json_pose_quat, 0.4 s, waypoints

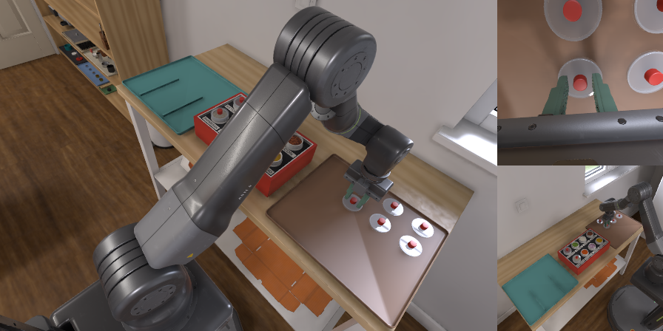R 621 -151 27, 0 0 -100, 0 -100 0, 30. Base. Camera 58 -218 689, 48 42 -77, 72 -69 7
{"arm": {"position": [0.621, -0.151, 0.027], "rotation": [0.000, -1.000, -0.001, 0.000], "gripper": 0.030}, "base": [0.000, 0.000, 0.000]}

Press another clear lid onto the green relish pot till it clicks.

{"arm": {"position": [0.622, -0.151, 0.031], "gripper": 0.008}}
